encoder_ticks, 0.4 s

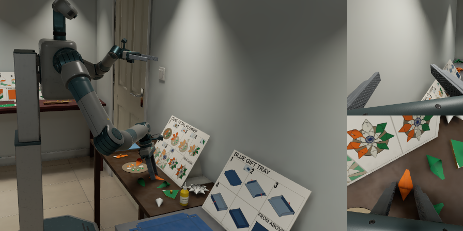R joints 18 49 -49 114 -153 86 86, 481 -346 19, 24 -17 -96, -57 -82 0, 47. L joints 59 47 -45 139 41 -47 -136, 585 58 593, 66 -75 -7, -75 -66 3, 128. Torso joints 833. Camera -122 -1799 758, 42 87 -25, 91 -41 7
2251,2601,1490,3350,310,3023,3025,47,2718,2588,1538,3625,2510,1514,504,128,833

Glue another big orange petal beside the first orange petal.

2251,2600,1490,3349,309,3024,3025,32,2718,2588,1538,3625,2510,1514,504,128,833
